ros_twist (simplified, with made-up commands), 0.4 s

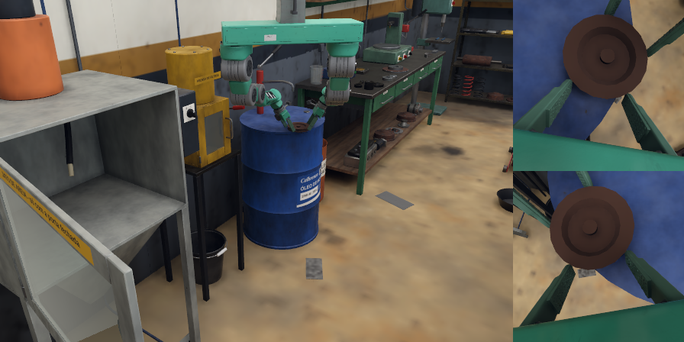R 604 -238 19, 8 48 -87, 99 -15 0, 88. L 591 -112 18, 17 -46 -87, -94 -35 0, 88. Base. Camera -1914 339 914, 90 -9 -43, -10 -99 -1

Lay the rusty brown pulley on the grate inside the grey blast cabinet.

right_twist: {linear: {x: -0.044, y: 0.022, z: 0.055}, angular: {x: 0.00, y: 0.00, z: 0.00}}
right_gripper: {position: 0.086}
left_twist: {linear: {x: -0.041, y: 0.019, z: 0.056}, angular: {x: 0.01, y: 0.00, z: -0.02}}
left_gripper: {position: 0.086}
cmd_vel: {linear: {x: 0.000, y: 0.000}, angular: {z: 0.000}}
